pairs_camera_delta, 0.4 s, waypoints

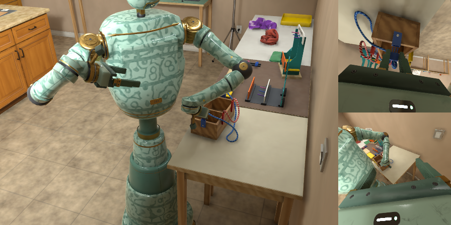R -136 -121 1137, 83 6 56, 48 45 -75, 110. L 170 17 1690, 36 25 90, -87 -24 42, 24. Base. Camera 1068, -3 -85 -53

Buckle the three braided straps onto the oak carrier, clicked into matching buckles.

R: position x=+0 y=+0 z=+0 | L: position x=-1 y=+4 z=+3 grip=-24 | base forward=+0 left=+0 turn_left=+0.0
